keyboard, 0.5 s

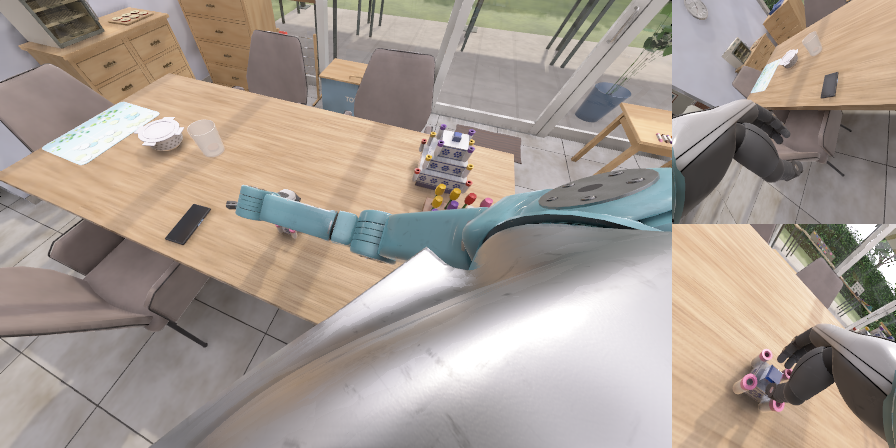R -153 588 410, 0 100 0, 41 0 91, 37, tips 15 21 124, 21 73 125, 4 73 125. L -543 353 13, 0 100 0, 48 0 -88, 41, tips 15 -19 124, 21 -75 126, 4 -75 125. Base. Head -34 57. Camera 671, 0 84 54, 100 0 0

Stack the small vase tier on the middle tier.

R> f13
